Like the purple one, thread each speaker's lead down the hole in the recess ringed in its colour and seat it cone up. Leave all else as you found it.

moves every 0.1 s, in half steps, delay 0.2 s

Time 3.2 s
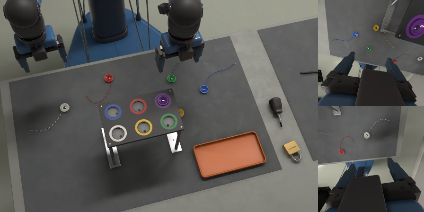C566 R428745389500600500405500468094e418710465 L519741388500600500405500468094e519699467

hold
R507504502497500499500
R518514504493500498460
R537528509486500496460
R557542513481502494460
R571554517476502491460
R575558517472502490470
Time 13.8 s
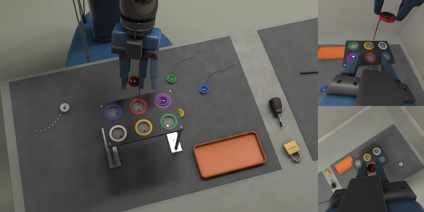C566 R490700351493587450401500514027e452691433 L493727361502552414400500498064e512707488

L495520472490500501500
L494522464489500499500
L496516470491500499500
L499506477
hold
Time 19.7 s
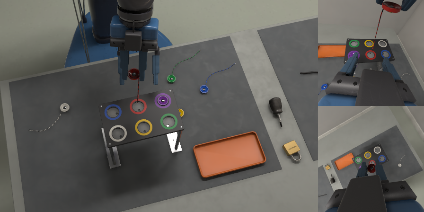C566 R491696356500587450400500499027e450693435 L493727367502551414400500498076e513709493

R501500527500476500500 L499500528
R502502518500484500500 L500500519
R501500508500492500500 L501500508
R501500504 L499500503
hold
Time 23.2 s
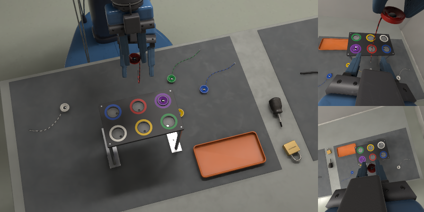C566 R491696363510586451402500480027e447697440 L492726369505561421400500494043e512708490

L502500499
hold
L501498502500500500470
hold
hold
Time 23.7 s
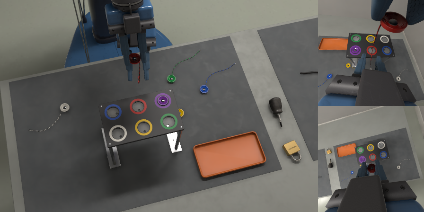C566 R491696364510586451402500480027e447697440 L493726368505562422400500493023e512707489

hold
L499500504494500500500
L499498515485500499500
L498498526478500497500
L498494532470500497500
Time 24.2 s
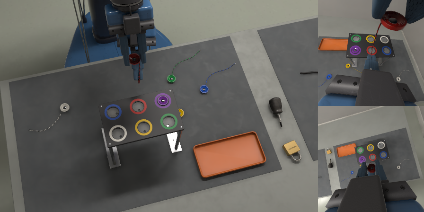C566 R491696363510586451402500480027e447697440 L493726368505559420400500493000e512708490

L499490534466500499500
L499488534466500499500
L498486532465498497500
L498484532465500497500
L498482532465500497500
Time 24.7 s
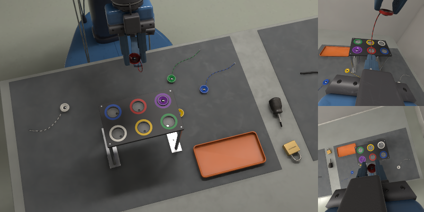C566 R491696364510586451402500480027e447697440 L493724377507534406400500493000e516710505

L497478530465500497500
L497476528466500499500
L499474528466500499500
L499470523465500497500
L499470521465500497500
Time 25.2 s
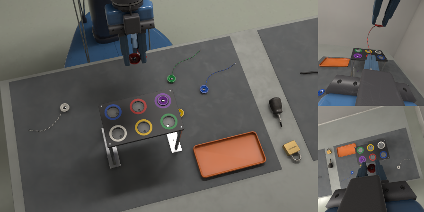C566 R491696364510586451402500480027e447697440 L492718387507499400400500493000e521711517

L499466521463500497500
L498464520463500497500
L499466515468500498500
L497470511474502498500
L498478507482502497500
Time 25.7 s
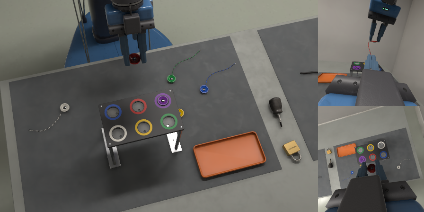C566 R491696364510586451402500480027e447697440 L492710391507470405400500493000e521711518

L499488504489500499500
hold
hold
L501500502
L501500504
L499502504
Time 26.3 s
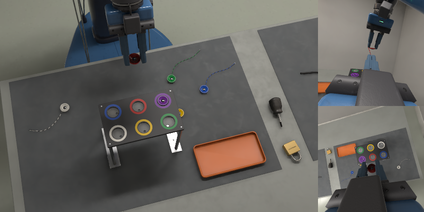C566 R491696364510586451402500480027e447697440 L491707393506459409400500493000e521711517

hold
R501500496500504500500 L499512492503500501500
R498500488500508500500 L501524479506500500500
R498498482500514500500 L502534461508500499500
R499500477500518500500 L502542449511500501500
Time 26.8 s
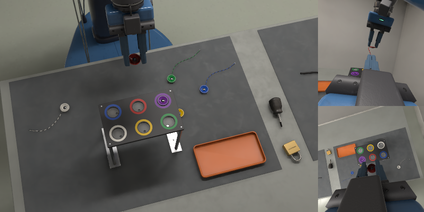C566 R491696363509586450402500482027e447697440 L491709392506460408400500493000e521711516

R500500475500518500500 L502544442513500502500
R498500475500520500500 L504542442513500502500
R499500477500520500500 L503538440511500501500
R499498477500518500500 L502534436513500500500
R499498479500518500500 L502528436513500500500
